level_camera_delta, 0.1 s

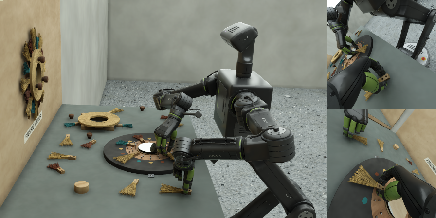R 54 699 1570, 0 100 0, -67 0 -74, 11, tips 14 33 124, 23 59 125, 6 60 125, -10 43 56, -22 41 51. L 125 720 1308, 0 100 0, -15 0 -99, 20, tips 14 -30 124, 23 -64 125, 7 -65 125, -10 -40 66, -21 -39 59. Base. Camera 1580, 2 31 95, 100 -6 0

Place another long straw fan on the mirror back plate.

R499506500500500500489t501516495i499492497m500492496r499500501l501499501 L500503500500500500501t500499500i500500500m500500500r500500500l500500500 B500500500
